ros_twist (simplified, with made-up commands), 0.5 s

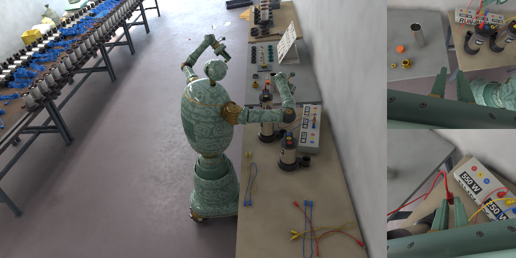R 606 -174 241, 57 13 -81, 25 -97 2, 12. L 450 338 388, 37 -59 -72, -84 -54 0, 19. Base. Camera -678 -1521 1428, 29 74 -61, 87 -47 -17

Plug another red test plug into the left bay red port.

right_twist: {linear: {x: 0.199, y: -0.082, z: -0.148}, angular: {x: 0.06, y: -0.43, z: -0.62}}
right_gripper: {position: 0.000}
left_twist: {linear: {x: 0.000, y: 0.000, z: 0.000}, angular: {x: 0.00, y: 0.00, z: 0.00}}
left_gripper: {position: 0.019}
cmd_vel: {linear: {x: 0.000, y: 0.000}, angular: {z: 0.000}}
